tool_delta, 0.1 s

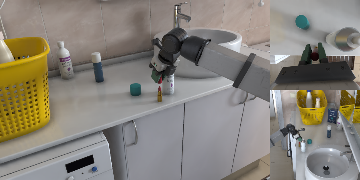R 72 335 781, -28 87 41, 83 0 56, 20. Camera 441, -3 45 89, 100 6 0

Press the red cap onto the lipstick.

R497498500500500500490
